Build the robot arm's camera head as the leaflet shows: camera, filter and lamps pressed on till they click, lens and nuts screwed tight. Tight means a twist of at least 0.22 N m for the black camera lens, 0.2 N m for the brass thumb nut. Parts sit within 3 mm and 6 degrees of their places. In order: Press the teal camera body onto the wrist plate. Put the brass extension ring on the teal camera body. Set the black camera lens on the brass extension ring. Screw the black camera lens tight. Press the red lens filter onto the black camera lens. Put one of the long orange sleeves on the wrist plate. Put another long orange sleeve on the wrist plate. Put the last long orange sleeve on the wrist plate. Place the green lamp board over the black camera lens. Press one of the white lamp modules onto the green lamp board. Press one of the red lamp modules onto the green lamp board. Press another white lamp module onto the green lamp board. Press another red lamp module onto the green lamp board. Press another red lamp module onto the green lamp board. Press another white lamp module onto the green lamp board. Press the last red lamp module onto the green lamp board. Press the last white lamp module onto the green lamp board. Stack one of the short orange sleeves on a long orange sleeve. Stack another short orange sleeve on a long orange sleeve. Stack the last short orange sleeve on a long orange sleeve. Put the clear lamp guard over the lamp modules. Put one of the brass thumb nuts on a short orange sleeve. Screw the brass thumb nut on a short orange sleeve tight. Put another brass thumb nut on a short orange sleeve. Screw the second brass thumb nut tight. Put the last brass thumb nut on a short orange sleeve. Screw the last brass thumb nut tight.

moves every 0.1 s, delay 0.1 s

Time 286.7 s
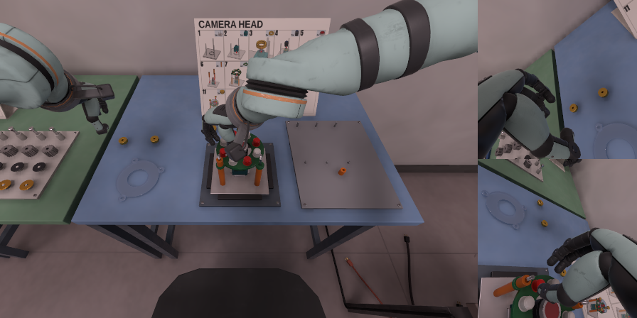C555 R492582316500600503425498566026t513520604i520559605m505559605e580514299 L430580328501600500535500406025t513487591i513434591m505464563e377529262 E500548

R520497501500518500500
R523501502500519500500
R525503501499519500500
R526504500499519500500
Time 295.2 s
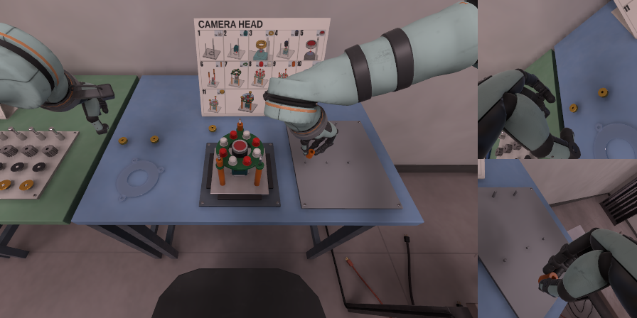C555 R541595321500600501595499531007t513526605i520544605m506548606e583517299 L430580328500600500535500406025t513487591i513434591m505464563e376529262 E500548

R455481492500486500500
R456481492499486500500e468492502
R458482492499486501500t499511496i500498499
R470491494500489501500
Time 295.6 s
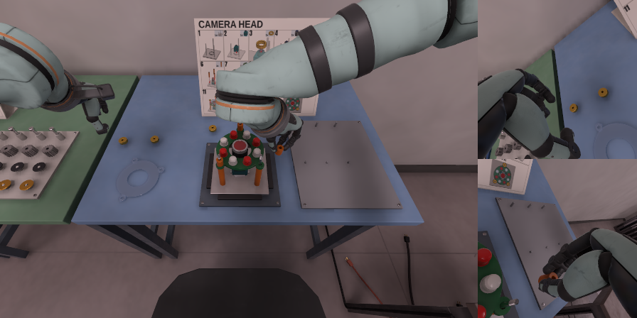C555 R521587318501600500586499550007t513526605i520544605m506548606e568512300 L430580328500600500535500406025t513487591i513434591m505464563e377529262 E500548

R482501496501494501500
R493503498500497501500t499509497i500498500m499493497
R499501499t499508498i500499500
hold
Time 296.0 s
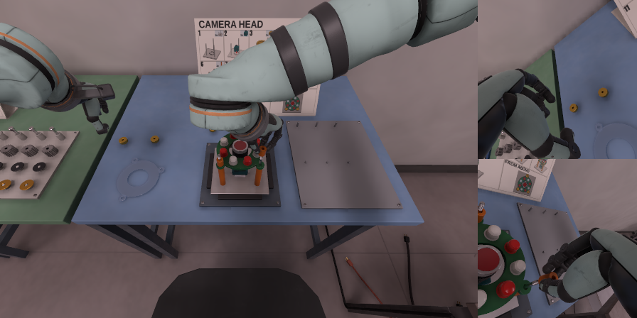C555 R514587317501600500581500558007t513527604i521544605m505549606e561512301 L430580328500600500535500406025t513487591i513434591m505464563e377529262 E500548

hold
Ri499499500
hold
R502498499
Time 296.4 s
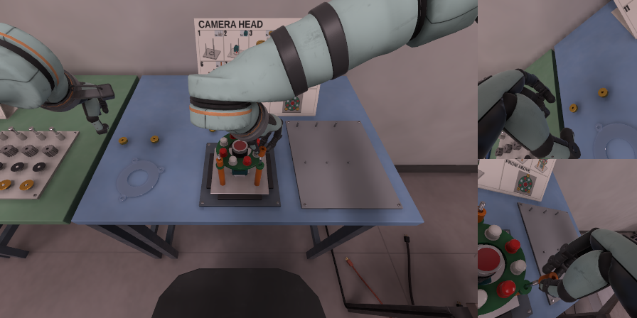C555 R513587317500600500581500558007t513527604i520544605m505549606e561512301 L430580328501600500535500406025t513487591i513434591m505464563e377529262 E500548

hold
hold
hold
R501500500501500498500
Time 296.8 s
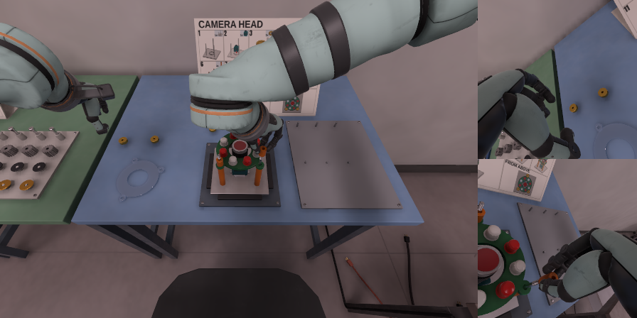C555 R514587317500600500581500558007t513527604i520544606m505549606e561512301 L430580328501600500535500406025t513487591i513434591m505464563e377529262 E500548

R500501501502500497500
R500503500
R501504499
R501504499t498508498
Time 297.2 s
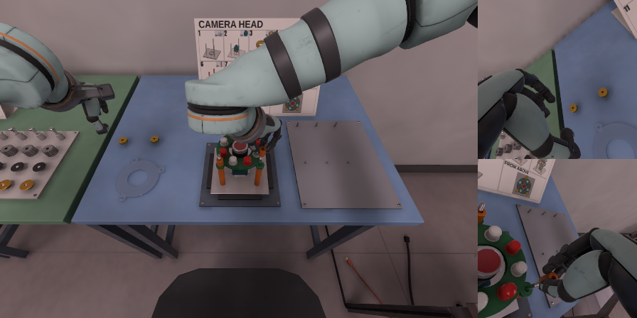C555 R514589317503600502581497558007t513527604i520544606m505549606e559512301 L430580328501600500535500406025t513487591i513434591m505464563e377529262 E500548

R501504499
R501502499
hold
hold
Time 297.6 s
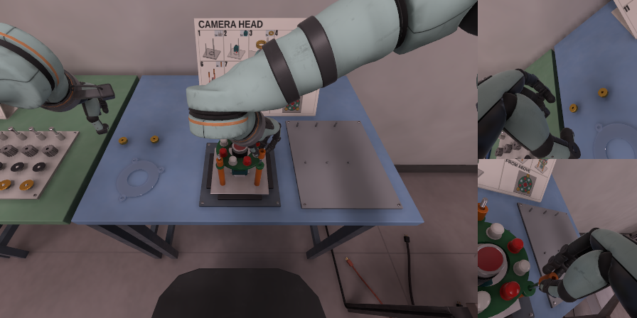C555 R513590317503600502581497558008t513526605i520544605m505549606e558513301 L430580328501600500535500406025t513487591i513434591m505464563e377529262 E500548

R501502499
R501505499
R501506499
R502505499
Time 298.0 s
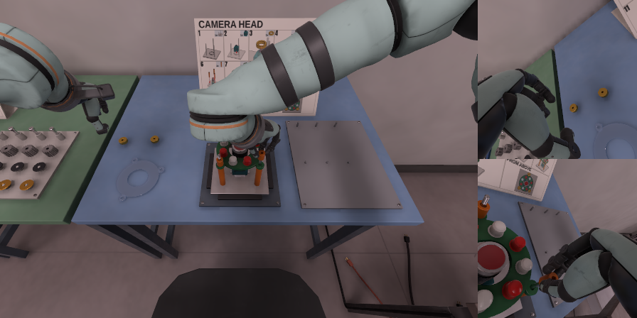C555 R513592317503600502581497558008t513526605i520544605m505549606e558514302 L430580328501600500535500406025t513487591i513434591m505464563e377529262 E500548

R502502499
R501500498
hold
hold
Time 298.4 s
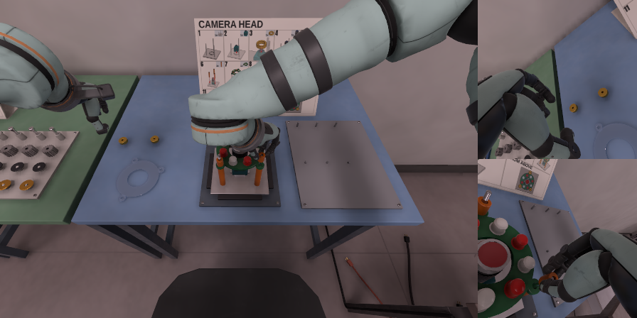C555 R513594317503600502581497558008t513526605i520544605m505549606e558515302 L430580328501600500535500406025t513487591i513434591m505464563e377529262 E500548

hold
R501505499
R501512499
R501511499
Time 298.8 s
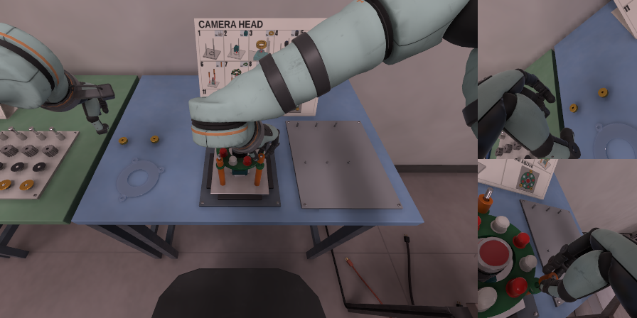C555 R513596317503600502581497558007t513526605i520544605m505549606e557516303 L430580328501600500535500406025t513487591i513434591m505464563e377529262 E500548

R501507499
R501503499
Rt499506498m500495497
Rt500502500i500499500m500498500
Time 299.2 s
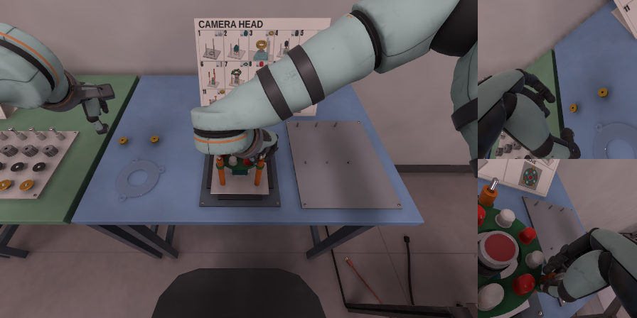C555 R513599317503600502581497558007t513526605i520544605m505549606e557519304 L430580328501600500535500406025t513487591i513434591m505464563e377529262 E500548

Rt500499500i500501500m500501500
Rt500499500i500502500m500501500
Rt500498500i500503500m500502500
Rt500498500i500503500m500503500
Rt500495500i500507500m500506500
